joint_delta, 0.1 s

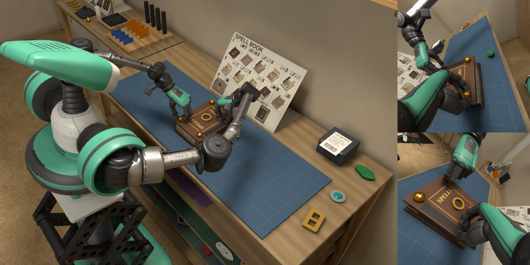R joints 83 24 -73 56 108 -77 -68, 589 -72 87, 0 0 -100, -8 100 0, 12, tips 15 33 124, 23 60 125, 7 61 125, -10 40 66, -21 39 59. L joints 90 51 -90 113 86 -49 -4, 457 53 87, 1 0 -100, -42 91 -1, 16, tips 17 -32 124, 24 -65 125, 5 -61 124, -10 -43 56, -22 -42 51. Torso joints 259. Base. Camera -193 -859 1081, 46 56 -70, 77 -63 0

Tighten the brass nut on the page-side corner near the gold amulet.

R493498499494501502492503t500497501i500500500m499500500r500501500l500500499 L501499499501492500513501t500501500i500499500m500499500r500500500l501500500 B500500500
